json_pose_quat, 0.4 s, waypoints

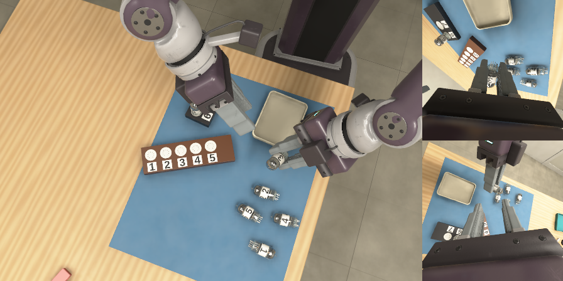R 481 -189 189, 20 61 -77, 86 27 44, 36. L 501 -103 96, 15 -54 -83, 63 69 -34, 21. Camera 690 -184 756, -27 -7 -96, -24 97 -1
{"right": {"position": [0.481, -0.189, 0.189], "rotation": [0.083, -0.507, -0.791, -0.331], "gripper": 0.036}, "left": {"position": [0.501, -0.103, 0.096], "rotation": [0.163, 0.305, 0.906, -0.244], "gripper": 0.021}}

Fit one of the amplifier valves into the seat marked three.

{"right": {"position": [0.481, -0.168, 0.189], "rotation": [0.084, -0.507, -0.790, -0.334]}, "left": {"position": [0.497, -0.104, 0.112], "rotation": [0.309, 0.569, 0.725, -0.235], "gripper": 0.016}}
